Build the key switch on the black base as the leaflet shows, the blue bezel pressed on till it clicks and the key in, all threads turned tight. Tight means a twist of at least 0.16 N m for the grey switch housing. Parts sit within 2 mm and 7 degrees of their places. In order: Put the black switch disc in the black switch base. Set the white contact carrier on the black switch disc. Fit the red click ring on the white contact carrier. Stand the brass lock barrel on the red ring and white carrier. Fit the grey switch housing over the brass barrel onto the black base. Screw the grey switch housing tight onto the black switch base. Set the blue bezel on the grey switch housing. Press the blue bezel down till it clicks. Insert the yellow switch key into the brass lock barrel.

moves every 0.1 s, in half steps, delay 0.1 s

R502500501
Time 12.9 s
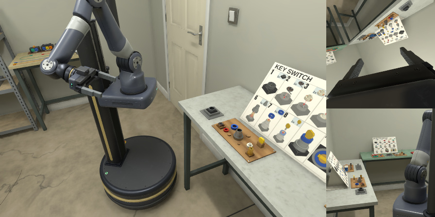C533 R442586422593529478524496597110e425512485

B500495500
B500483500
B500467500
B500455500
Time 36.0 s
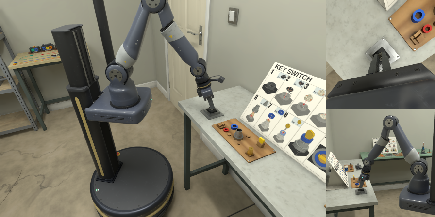C533 R556645467534594498495500400011e490519474

hold
hold
hold
R498500499
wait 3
R498490499
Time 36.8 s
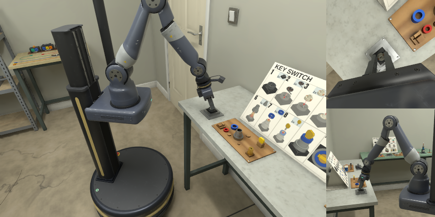C533 R556645467534594498495500400023e490519474

R499480494500502500512
R505474473500508500500
R512476446500514500500
R516488425500520500500
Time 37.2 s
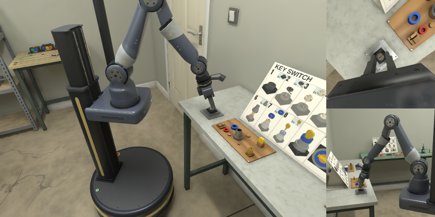C533 R557641463534594497491500400035e488517472

R517500412500524500500
R520506404500526500500
R518510406500528500500
R516514413500526500500
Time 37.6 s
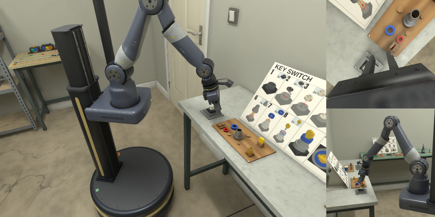C533 R561641443533594491473500404035e491521464

R515518427499520502500
R509522447499512502500
R505520470500506500500
R501510487
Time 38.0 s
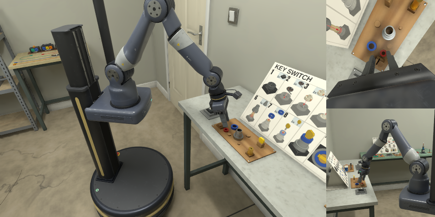C533 R564645429530594487461500408035e496526457

hold
R499500502
hold
hold
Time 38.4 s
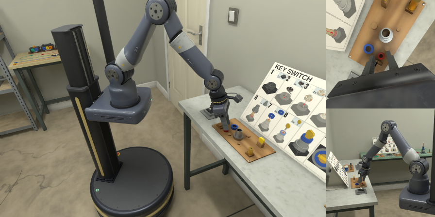C533 R564646428530594487460500408035e496527457

hold
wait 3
R500508500
R500520500
R500522500
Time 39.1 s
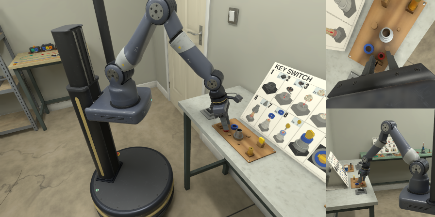C533 R564648428531594487460500408035e497528457

R499518502
hold
R497510501500500500478
hold
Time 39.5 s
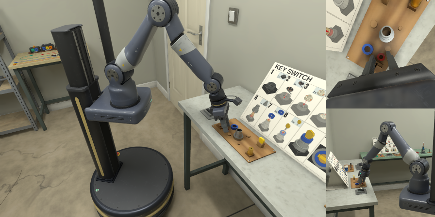C533 R564650428531594487460500408034e498528456

hold
R496510495
hold
hold
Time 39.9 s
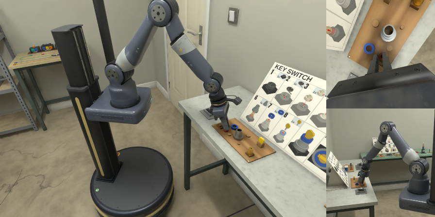C533 R565650429532594488460501408013e498529457

hold
hold
R495510492496500502521
hold
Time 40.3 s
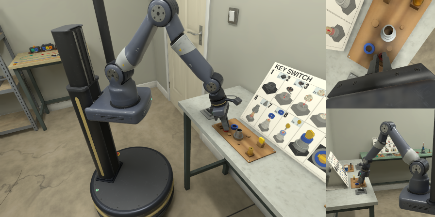C533 R565650429531594487460501408018e498529456

R498510496499500502500
hold
R501510506
hold
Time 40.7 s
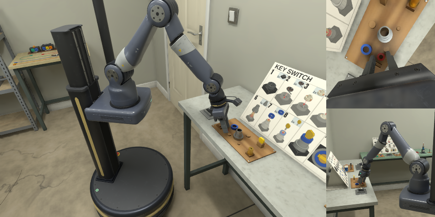C533 R564650427531594487460500408033e498529456

R501500506
R503482507
R502474504
R499480502
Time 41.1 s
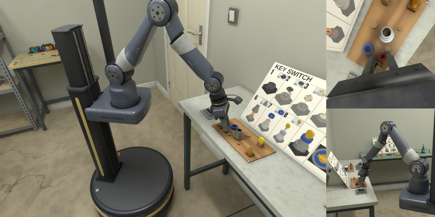C533 R565647428531594487461500408034e496527457

hold
hold
hold
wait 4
R497502498500514500500
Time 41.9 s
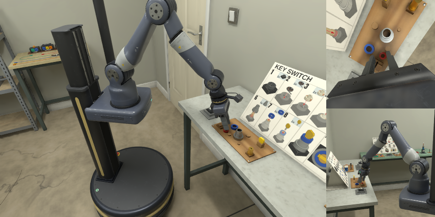C533 R565646428531594487460500408034e496527457

R496506495500528500500
R496508495500532500500
R496506495500532500500
R496506495500532500500
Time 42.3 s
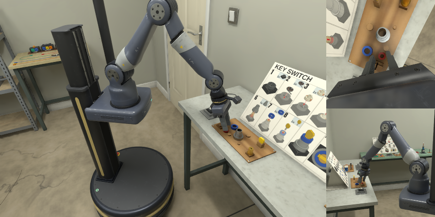C533 R564648427527594481443500418034e498528458

R498506496500532500500
R498508499500532500500
R498508499500530500500
R498510499500526500500
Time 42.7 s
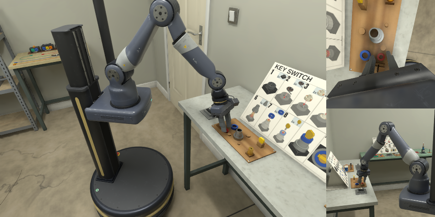C533 R564649427522594475425500433034e500529459

R497510501500520500500
R497506501500510500500
hold
hold
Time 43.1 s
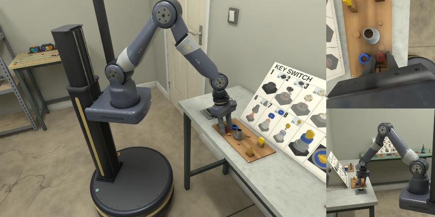C533 R564651427519594473418500443034e502531460

R498500499498500499478
hold
hold
hold
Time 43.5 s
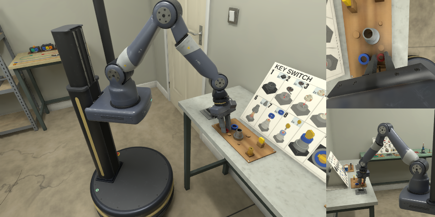C533 R564651427519594472418500443023e502531460

hold
hold
R499490502
R499482502
R497474501502498501500
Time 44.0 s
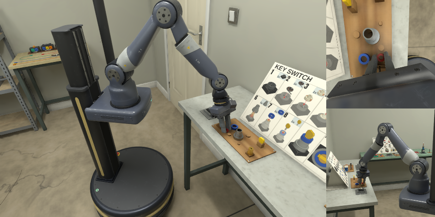C533 R564650427519594472418500443022e501530460

R498464503502492501500
R497446517500482500500
R491436534502476501500
R488444554501470503500
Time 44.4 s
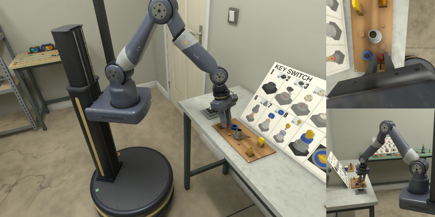C533 R563641429521594475423500436022e494523463

R487462567501468503500
R486480576502468501500
R485492578503468502500
R483500581502466504500
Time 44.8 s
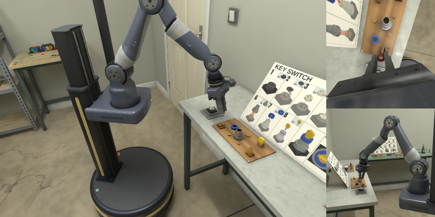C533 R560634445525595481441499419022e488517470

R483504581501466503500
R483514577502470501500
R487524567503476502500
R490530543502484501500
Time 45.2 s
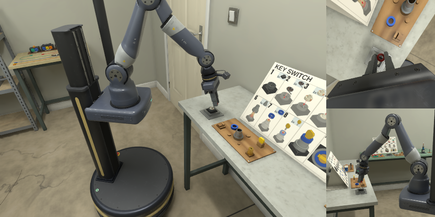C533 R557636462527596488462499408022e487516476

R495526520
R499514506500498500500
hold
R498500499
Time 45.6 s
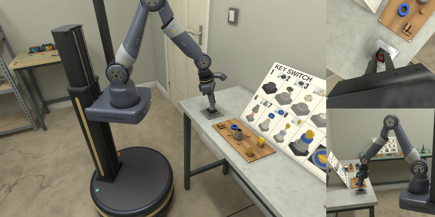C533 R556641466527596489467499406022e489518477

hold
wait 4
R499506497505500515500
R501512498511500528500
R503512499512500526500
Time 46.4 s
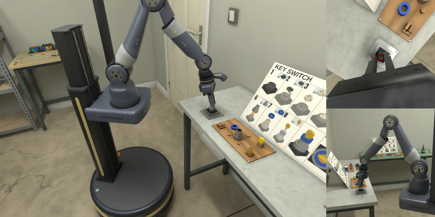C533 R556642466520598492467499406022e492520476

R500506500507500519500
R496502500504500509500
R496500500
R494500501
